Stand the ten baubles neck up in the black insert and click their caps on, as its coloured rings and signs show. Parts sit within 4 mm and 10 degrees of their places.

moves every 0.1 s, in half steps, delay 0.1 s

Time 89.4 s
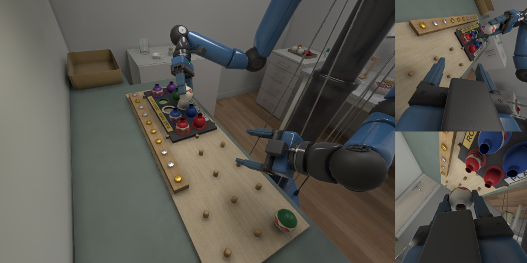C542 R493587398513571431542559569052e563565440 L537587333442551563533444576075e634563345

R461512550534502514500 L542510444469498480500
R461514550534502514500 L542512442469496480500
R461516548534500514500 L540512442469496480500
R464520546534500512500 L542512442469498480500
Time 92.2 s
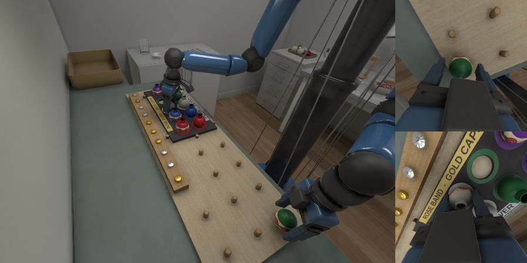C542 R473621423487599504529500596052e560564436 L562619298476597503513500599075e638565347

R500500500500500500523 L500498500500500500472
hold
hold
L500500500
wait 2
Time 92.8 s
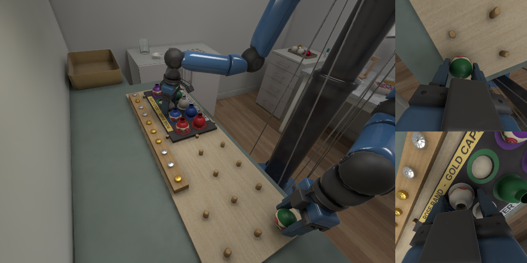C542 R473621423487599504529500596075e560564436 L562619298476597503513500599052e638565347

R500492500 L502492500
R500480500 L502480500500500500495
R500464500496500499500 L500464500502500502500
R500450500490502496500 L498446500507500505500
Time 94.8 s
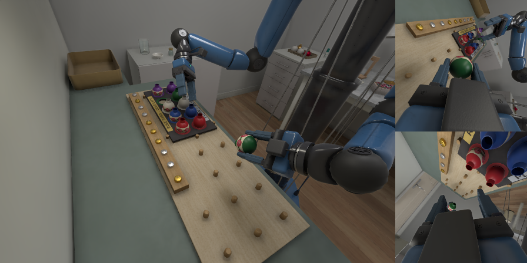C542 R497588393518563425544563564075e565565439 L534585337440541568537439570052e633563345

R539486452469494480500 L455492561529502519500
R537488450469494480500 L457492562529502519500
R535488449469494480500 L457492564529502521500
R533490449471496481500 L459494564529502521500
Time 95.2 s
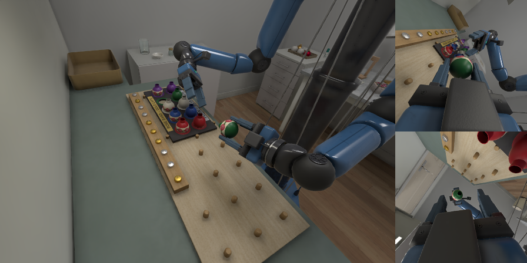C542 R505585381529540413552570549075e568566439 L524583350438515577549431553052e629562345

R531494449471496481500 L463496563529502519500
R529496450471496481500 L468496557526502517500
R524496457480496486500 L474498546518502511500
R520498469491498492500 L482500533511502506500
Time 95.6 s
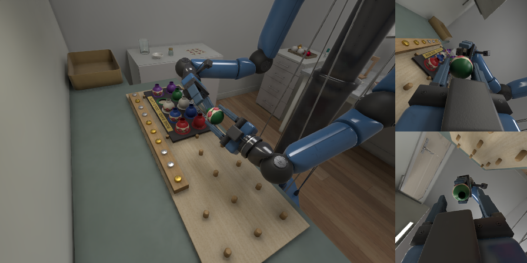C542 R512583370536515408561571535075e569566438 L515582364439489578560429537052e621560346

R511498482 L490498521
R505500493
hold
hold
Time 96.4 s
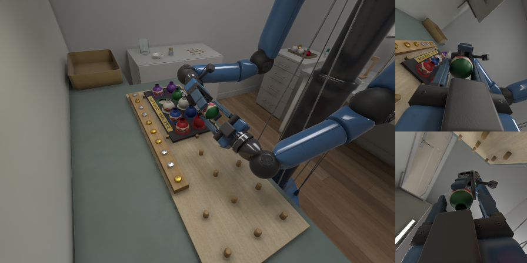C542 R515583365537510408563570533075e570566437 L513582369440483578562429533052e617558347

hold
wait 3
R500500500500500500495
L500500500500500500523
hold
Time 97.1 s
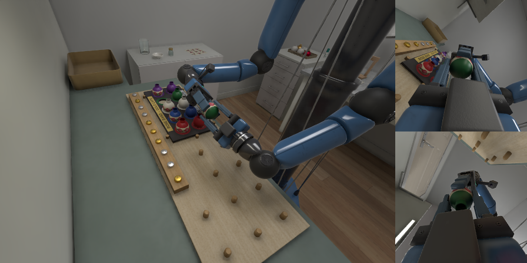C542 R515583365537510408563570533052e570566437 L513582369440483578562429533052e617558347

hold
hold
hold
hold
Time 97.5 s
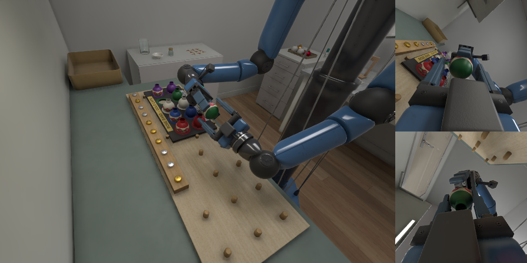C542 R515583365537510408563571533052e570566437 L513582369440483578562429533075e617558347

R497500508 L503500496
R491500519502500502500 L508500487
R482500535507502507500 L515500474498498500500
R473502550515506517500 L521500463495498495500
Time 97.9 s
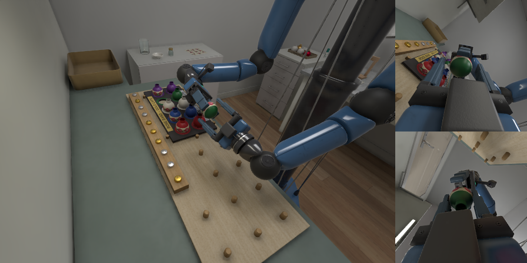C542 R514583367537510408562571533052e570566437 L513582368440483578562429533075e617558346

R465504559523510522500 L527502452490496490500
R463504563526510523500 L533502441484494485500
R459506562528510523500 L536504431481494482500
R457508564528510523500 L537506425481494482500
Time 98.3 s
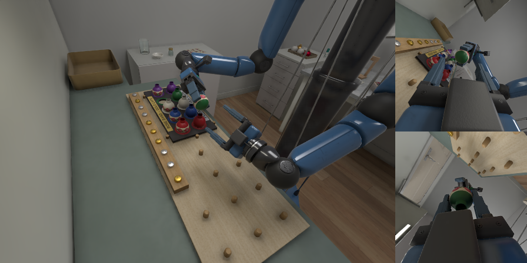C542 R507584380529529409554574541052e570566439 L519583357436494577556428541075e625561345

R455510563531510522500 L540508424479494482500
R453510563531510520500 L540508422479492480500
R452510565531510520500 L540508422479492480500
R452510565531510518500 L540510424479494480500
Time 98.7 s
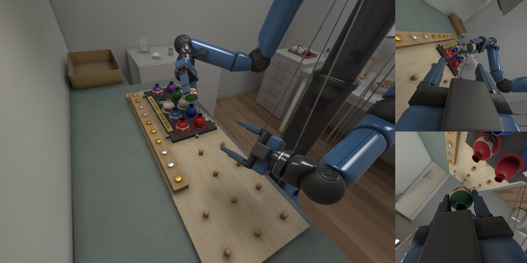C542 R496586394515553417546571554052e567566440 L528584340433516572543428555075e631563344

R452510567534508516500 L540510422479494480500
R452510567536506514500 L540508420479492480500
R454510567536506514500 L540508422479492480500
R452508565536506512500 L537508427479494482500
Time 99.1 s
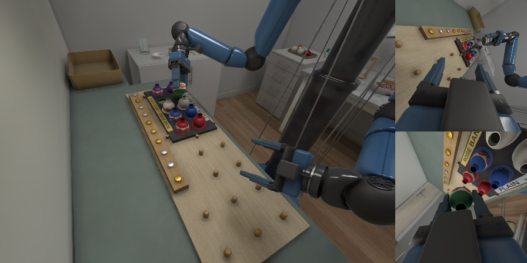C542 R486588409502574433541561568052e562565442 L537587322433537564528433568075e634563340

R454510565537502510500 L531506436482494485500
R454514565537500508500 L525506448486496487500
R454520565537500506500 L521506459488498490500
R457526562537498506500 L515502472491498492500
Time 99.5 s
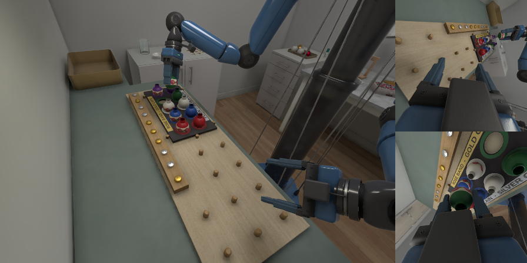C542 R475591424494589456538543582052e555563442 L545588307436553555517440578075e634562336

R462536554537496506500 L509500483495498495500
R467548549537496506500
R475556538535494506500
R483560526535492506500
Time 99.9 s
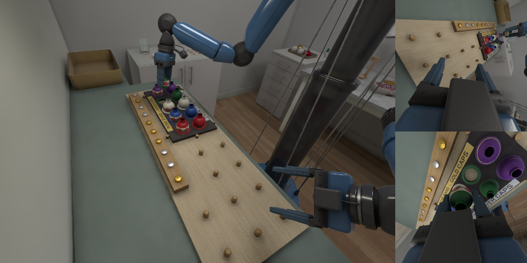C542 R467599437491598482535520592052e550561442 L547589303437558552514443581075e634561335

R492554513530494505500
R497542504517496505500
R500526500510498504500
R502510500
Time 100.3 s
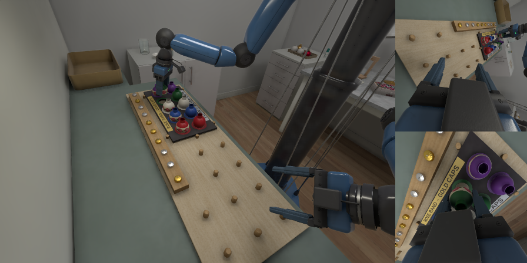C542 R464610440487599503530501595052e551562440 L547589303437558552514443581075e634561335

hold
hold
hold
R500510498
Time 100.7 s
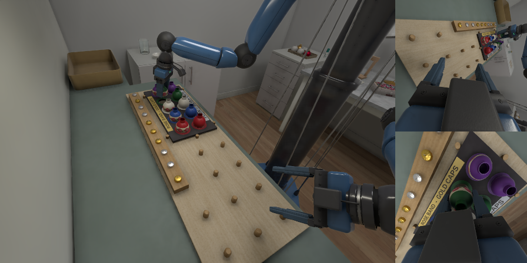C542 R464611441486599504530500596052e552562439 L547589303437558552514443581075e634561335

R500522498
R502530500
R502530500
R500526500
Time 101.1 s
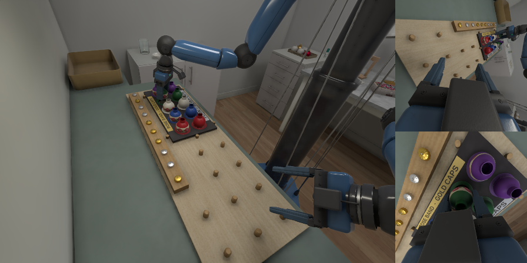C542 R464616440487599504530500595052e552562439 L547589303437558552514443581075e634561335

R500520500
R500510500
R502504500500500500523
R500502500
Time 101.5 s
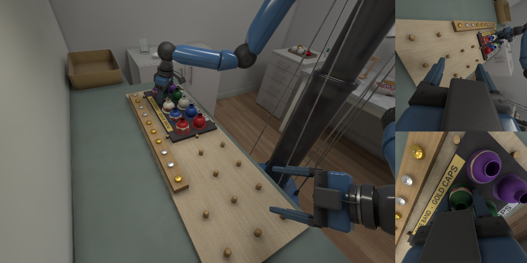C542 R464620440486599504530500595052e552562439 L547589303437558552514443581075e634561335

hold
hold
hold
hold
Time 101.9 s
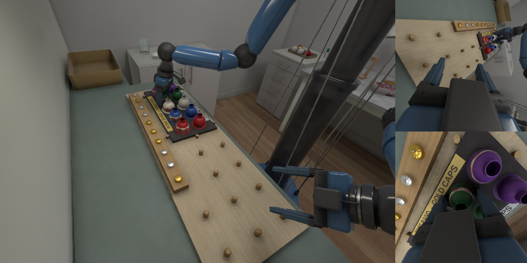C542 R464621440486599504530500595075e552562439 L547589303437558552514443581075e634561335

R500498500
R502486500
R502472500
R502456500
R496442501500498500500
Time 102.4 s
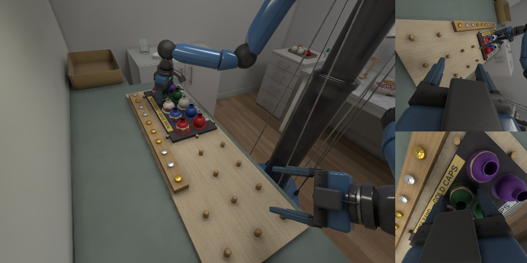C542 R464618440486599504530500595075e552562439 L547589303437558552514443581075e634561335

R481444503500492500500
R464454506500484500467
R448472509500474500500
R439488510500466500500
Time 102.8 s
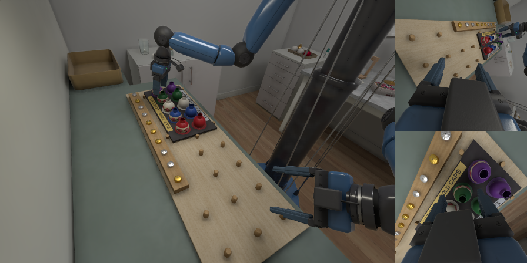C542 R460606441486599503523500597075e547560440 L547589303437558552514443581075e634561335

R437496509500464502500
R439498510500466502500
R439500510500466502500
R439502510499464504500
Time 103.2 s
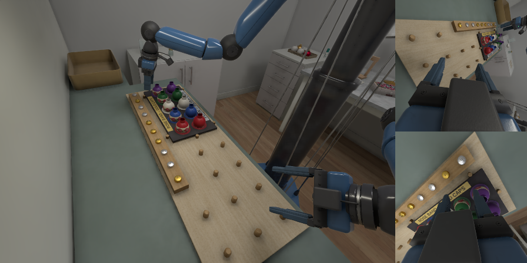C542 R446605443485599499497500600048e535554441 L547589303437558552514443581075e634561335

R441508510499464504500
R443514511500466502500
R450526510500468502500
R462534506500470502500
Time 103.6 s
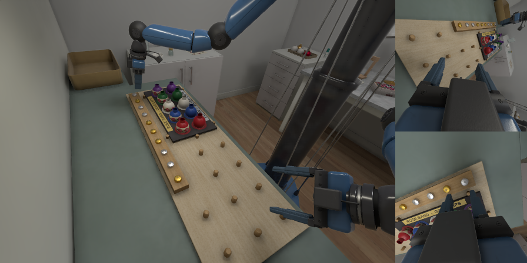C542 R433607445485599495470500595042e522545444 L547589303437558552514443581075e634561335

R479530503500478502500
R492522501500488502500
R500512500
R502502500500498500500
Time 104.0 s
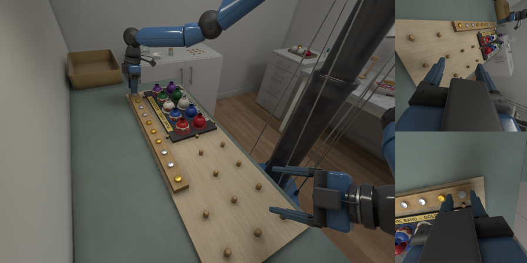C542 R427613446485599492454501589042e514537445 L547589303437558552514443581075e634561335

hold
hold
R500516502
R500530502
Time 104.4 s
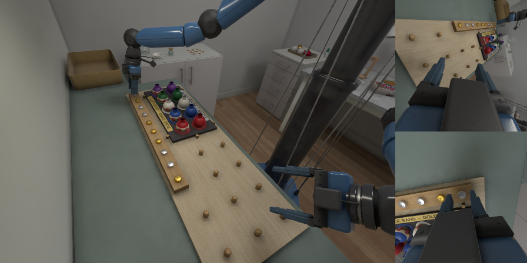C542 R428614446485599491453501588042e514537445 L547589303437558552514443581075e634561335

R500530500
R500522500
R500510500
hold
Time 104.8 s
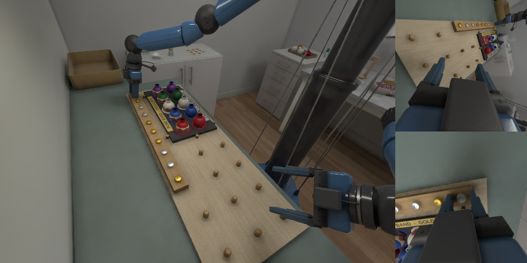C542 R427620446485599491453501588041e510533445 L547589303437558552514443581075e634561335

hold
R502504500500500500460
R502504500500500500460
R502504500500500500460
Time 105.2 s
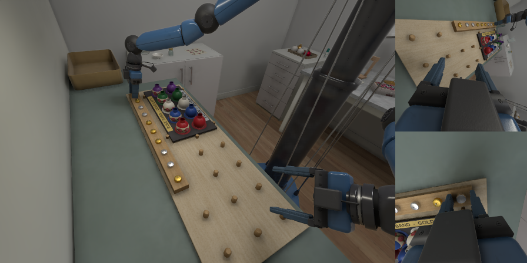C542 R427620446485598492453500588041e510533445 L547589303437558552514443581075e634561335

R502504500500500500460
hold
hold
hold
hold
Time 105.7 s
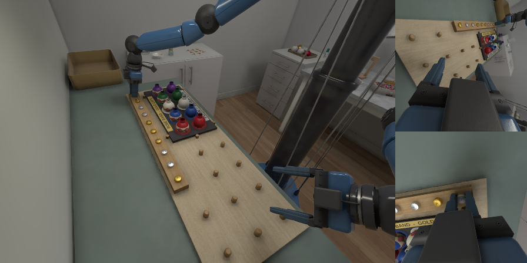C542 R427620446484598492453500588023e511533445 L547589303437558552514443581075e634561335

R502490500
R502476500
R500460500
R504448501
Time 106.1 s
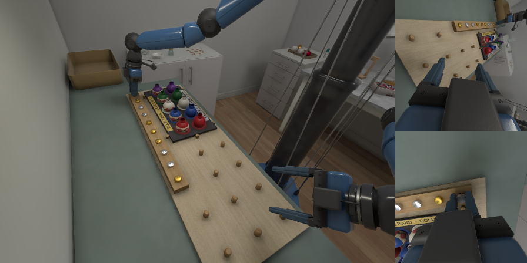C542 R428616446484598492453500588023e513536445 L547589303437558552514443581075e634561335

R517438507
R532434514
R555444524
R575462533
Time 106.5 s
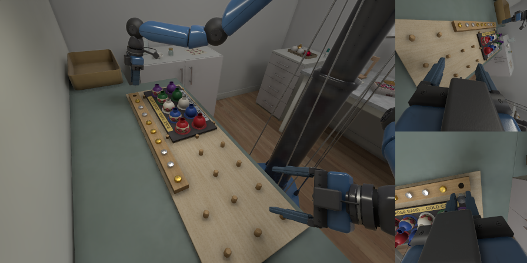C542 R432603449484598492453499588023e520543445 L547589303437558552514443581075e634561335

R587482539
R589494540
R589500540
R585502537
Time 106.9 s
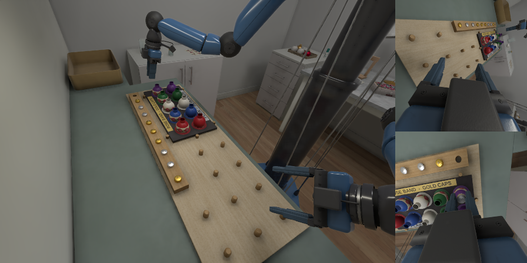C542 R451599457484598492453500588023e536554447 L547589303437558552514443581075e634561335

R573504533
R564504527
R551506523
R538508517
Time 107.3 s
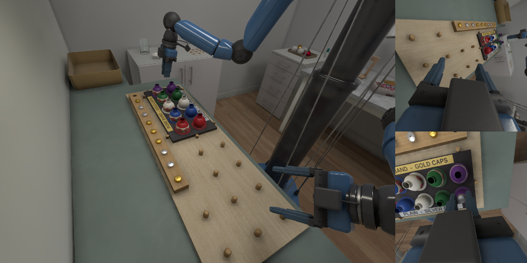C542 R467599464484598492453500588023e550561448 L547589303437558552514443581075e634561335

R525510510
R513510506
R506506503
hold
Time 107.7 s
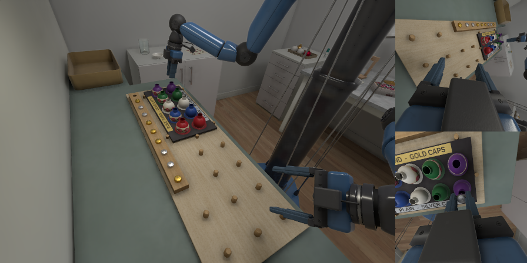C542 R472601466485598492453500588023e555562448 L547589303437558552514443581075e634561335

hold
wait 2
R500506500
R500510500
R500512500
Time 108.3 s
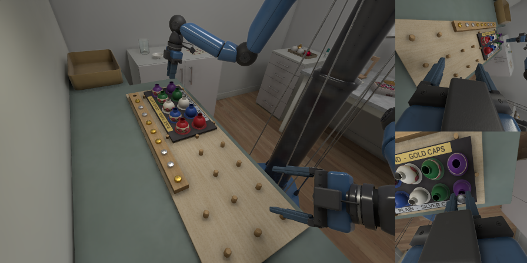C542 R472602466485598492453500588023e555563448 L547589303437558552514443581075e634561335

R500510500
R500512500
R500516500
R500518500
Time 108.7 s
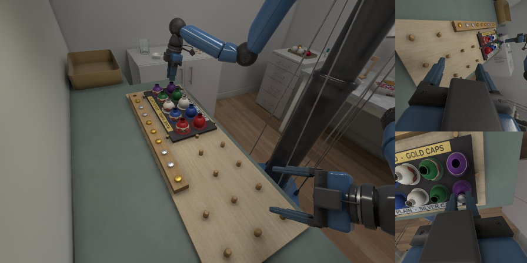C542 R472605466485598492453500588023e556563448 L547589303437558552514443581075e634561335

R500518500
R500516500
R502512500
R502506500
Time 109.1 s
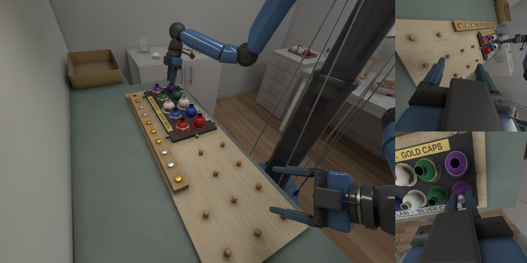C542 R471609466485598492453500588023e556563448 L547589303437558552514443581075e634561335

hold
hold
R500502500
R500504500500500500510
R500504500500500500508
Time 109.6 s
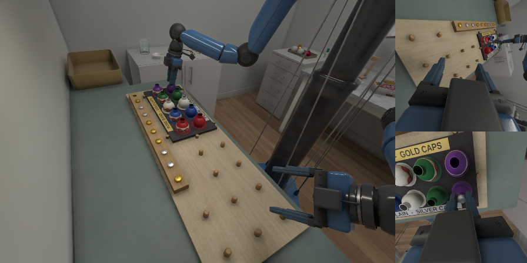C542 R472610466485598492453500588023e556563447 L547589303437558552514443581075e634561335

hold
hold
hold
hold
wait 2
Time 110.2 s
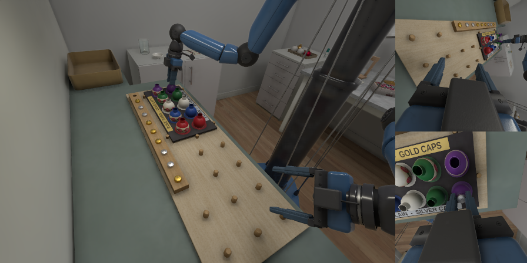C542 R472610466485598492453500588023e556563447 L547589303437558552514443581075e634561335

hold
hold
R498496500
R490488496
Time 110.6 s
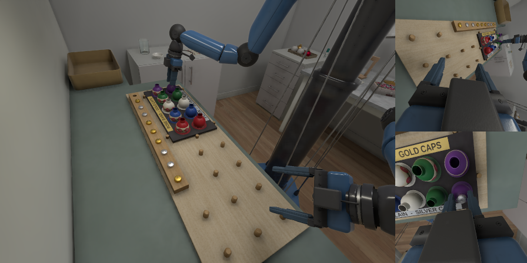C542 R472610466485598492453500588031e556563447 L547589303437558552514443581075e634561335

R485480491
R489484494
hold
R500500500
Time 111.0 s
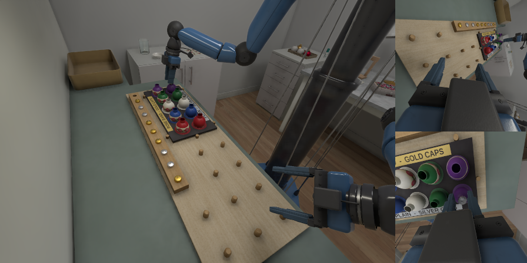C542 R469607465485598492453500588031e554562448 L547589303437558552514443581075e634561335

R502500500500500500483
hold
R500500500
hold
hold
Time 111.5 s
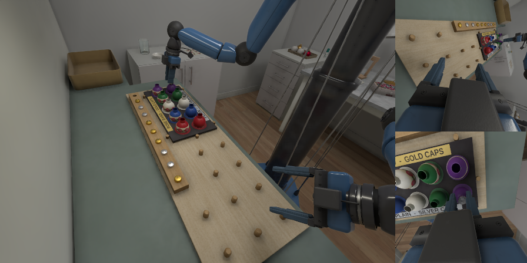C542 R469608465485598492453500588017e554562448 L547589303437558552514443581075e634561335

hold
hold
R500506500
R500512500
R502518500
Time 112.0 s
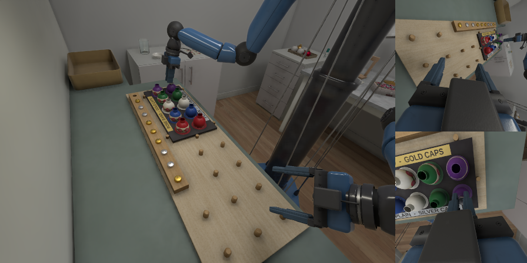C542 R469608465484598492453500588014e554562448 L547589303437558552514443581075e634561335

R502524500
R502526500
R500528500
R500528500
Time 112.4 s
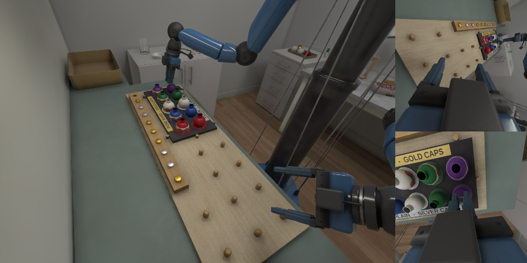C542 R469608465484598492453499588014e554562448 L548589303437558552514443581075e634561335

R502526500
R502518500
R502508500
R500502500
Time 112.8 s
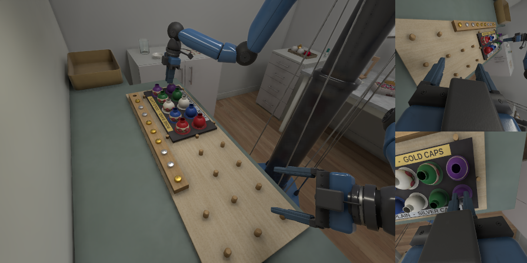C542 R469608465484598492453499588014e554562448 L547589303437558552514443581075e634561335

R500496500500500500517
hold
hold
hold
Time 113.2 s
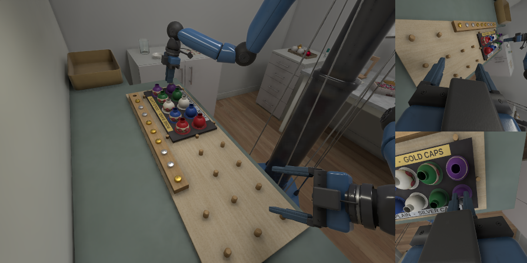C542 R469608465485599492453500588014e554562448 L547589303437558552514443581075e634561335

hold
hold
hold
R509510506
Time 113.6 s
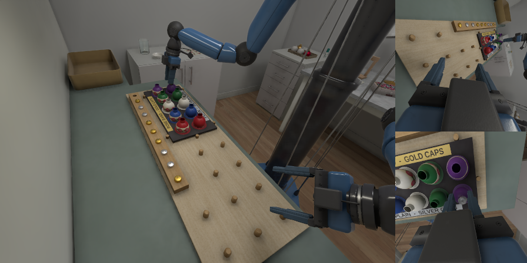C542 R469608465484598492453500588031e554562448 L547589303437558552514443581075e634561335

R517518509
R511512506
R504504501
R502502500
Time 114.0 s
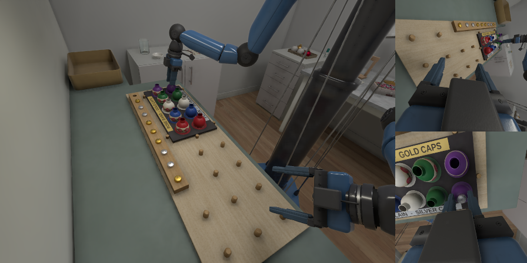C542 R471610466484598492453500588031e556563447 L547589303437558552514443581075e634561335

R500502500500500500469
R500500500
hold
hold
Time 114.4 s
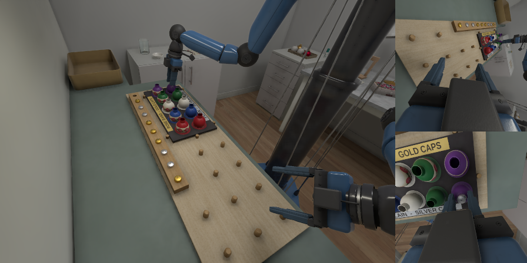C542 R471611466484598492453500588031e557563447 L547589303437558552514443581075e634561335

hold
hold
hold
R500496500
R500492500
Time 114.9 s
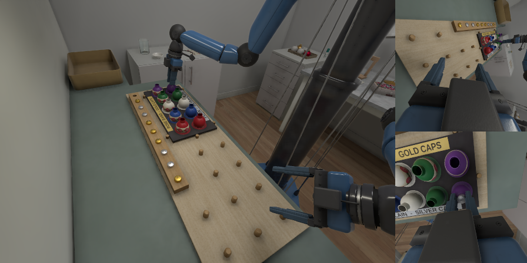C542 R472610466484598492453500588023e557563447 L547589303437558552514443581075e634561335

R500486500
R500484500
hold
hold
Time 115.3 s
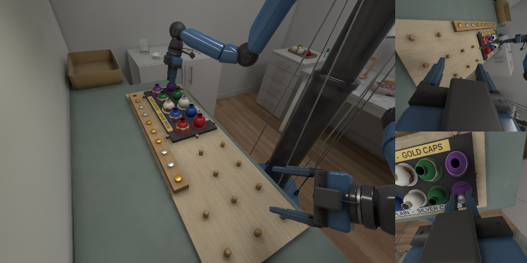C542 R471608466484598492453499588023e556563447 L547589303437558552514443581075e634561335

hold
R500508500
R502516500
R502514500
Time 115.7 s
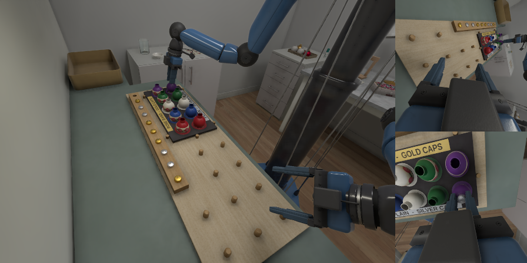C542 R472609466484598492453500588023e556563447 L547589303437558552514443581075e634561335

R500506502500500500519
hold
R500500500
hold
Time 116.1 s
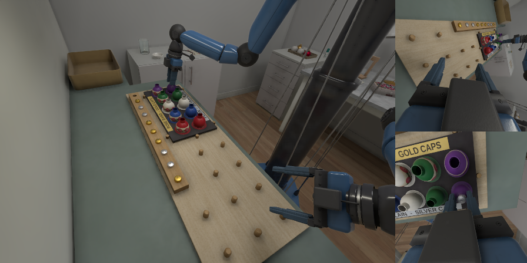C542 R472611466485598492453500588035e556563447 L547589303437558552514443581075e634561335

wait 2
R500498500
R500486500
R498474498
R490466490
